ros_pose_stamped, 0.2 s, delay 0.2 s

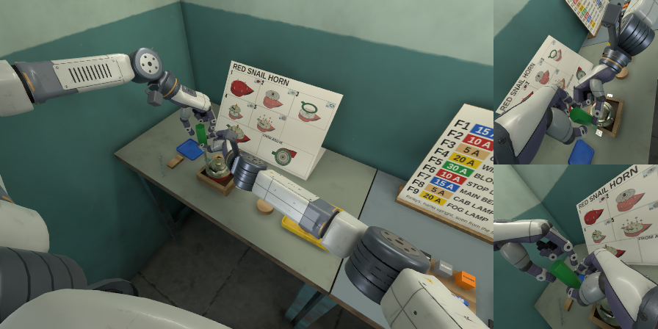R 552 369 164, -5 95 -31, 100 5 0, 12, tips 15 27 124, 15 63 125, 6 45 63, -10 43 56, -22 42 51. L 554 373 206, -1 1 -100, -63 77 1, 24, tips 15 -20 124, 15 -74 126, 6 -43 74, -10 -40 66, -22 -39 59. Base. Head 24 48. Camera 121 33 646, 61 27 -74, 41 -91 0
right_pose: {position: {x: 0.5522, y: 0.3685, z: 0.1644}, orientation: {x: -0.557, y: -0.587, z: -0.404, w: 0.427}}
right_gripper: {position: 0.0117}
right_thumb: {thumb_x: 0.0146, thumb_y: 0.0273, thumb_z: 0.1240}
right_index: {index_x: 0.0152, index_y: 0.0631, index_z: 0.1254}
right_middle: {middle_x: 0.0064, middle_y: 0.0448, middle_z: 0.0630}
right_ring: {ring_x: -0.0102, ring_y: 0.0433, ring_z: 0.0555}
right_little: {little_x: -0.0220, little_y: 0.0418, little_z: 0.0508}
left_pose: {position: {x: 0.5544, y: 0.3728, z: 0.2061}, orientation: {x: 0.336, y: -0.942, z: -0.004, w: 0.002}}
left_gripper: {position: 0.0241}
left_thumb: {thumb_x: 0.0154, thumb_y: -0.0195, thumb_z: 0.1244}
left_index: {index_x: 0.0152, index_y: -0.0739, index_z: 0.1255}
left_middle: {middle_x: 0.0064, middle_y: -0.0433, middle_z: 0.0738}
left_ring: {ring_x: -0.0099, ring_y: -0.0400, ring_z: 0.0660}
left_little: {little_x: -0.0215, little_y: -0.0391, little_z: 0.0593}
base: {forward: 0.0000, left: 0.0000, turn_left: 0.000}
head: {pan: 0.420, tilt: 0.838}

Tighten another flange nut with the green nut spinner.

right_pose: {position: {x: 0.5526, y: 0.3685, z: 0.1642}, orientation: {x: -0.557, y: -0.586, z: -0.404, w: 0.427}}
right_gripper: {position: 0.0000}
right_thumb: {thumb_x: 0.0158, thumb_y: 0.0404, thumb_z: 0.1209}
right_index: {index_x: 0.0171, index_y: 0.0503, index_z: 0.1215}
right_middle: {middle_x: 0.0063, middle_y: 0.0448, middle_z: 0.0630}
right_ring: {ring_x: -0.0103, ring_y: 0.0436, ring_z: 0.0553}
right_little: {little_x: -0.0213, little_y: 0.0409, little_z: 0.0515}
left_pose: {position: {x: 0.5537, y: 0.3716, z: 0.2054}, orientation: {x: 0.600, y: -0.800, z: -0.004, w: 0.000}}
left_gripper: {position: 0.0243}
left_thumb: {thumb_x: 0.0155, thumb_y: -0.0191, thumb_z: 0.1244}
left_index: {index_x: 0.0151, index_y: -0.0743, index_z: 0.1255}
left_middle: {middle_x: 0.0064, middle_y: -0.0441, middle_z: 0.0734}
left_ring: {ring_x: -0.0100, ring_y: -0.0402, ring_z: 0.0652}
left_little: {little_x: -0.0213, little_y: -0.0392, little_z: 0.0593}
head: {pan: 0.418, tilt: 0.837}
